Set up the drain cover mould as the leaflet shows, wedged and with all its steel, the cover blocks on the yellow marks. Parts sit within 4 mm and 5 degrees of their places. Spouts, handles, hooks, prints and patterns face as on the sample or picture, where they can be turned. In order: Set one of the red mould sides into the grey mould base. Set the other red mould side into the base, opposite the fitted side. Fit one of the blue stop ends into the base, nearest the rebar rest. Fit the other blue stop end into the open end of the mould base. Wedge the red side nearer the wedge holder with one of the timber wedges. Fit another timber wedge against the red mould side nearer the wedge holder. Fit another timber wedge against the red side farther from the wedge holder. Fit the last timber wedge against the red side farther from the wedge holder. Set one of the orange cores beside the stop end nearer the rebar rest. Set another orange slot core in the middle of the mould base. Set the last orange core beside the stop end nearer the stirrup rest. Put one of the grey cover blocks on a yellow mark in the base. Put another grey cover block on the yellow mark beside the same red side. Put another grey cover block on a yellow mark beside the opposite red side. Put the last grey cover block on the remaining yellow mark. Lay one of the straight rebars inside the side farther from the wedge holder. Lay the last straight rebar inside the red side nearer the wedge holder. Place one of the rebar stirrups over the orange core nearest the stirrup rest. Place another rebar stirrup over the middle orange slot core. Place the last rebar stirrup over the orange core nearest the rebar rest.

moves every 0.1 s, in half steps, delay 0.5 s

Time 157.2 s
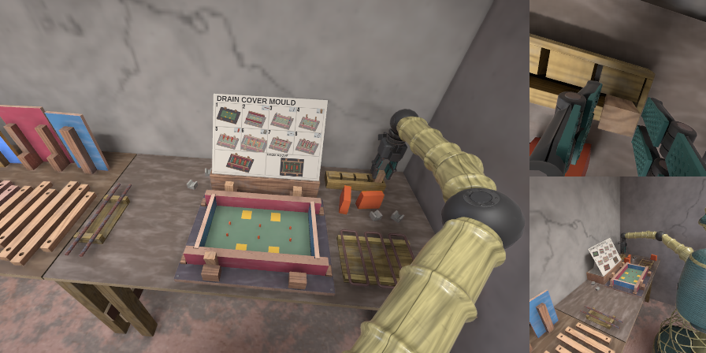C542 R626659440500600501600500491043e605588321

hold
hold
hold
R497484500
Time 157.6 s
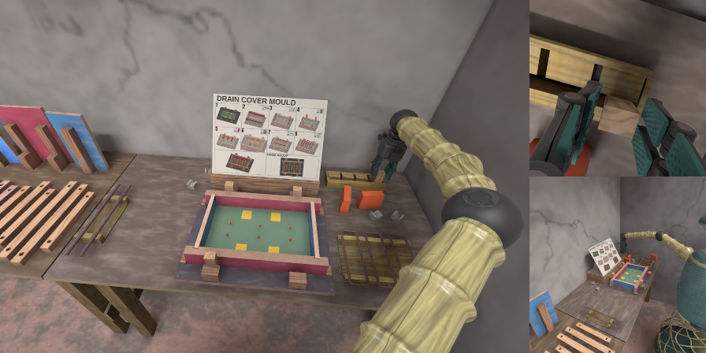C542 R626659440500600501600500491030e605587321

R499466498
R498438497e499482496
R494416495500498500500e498472491
R480412480499492498500e508462474
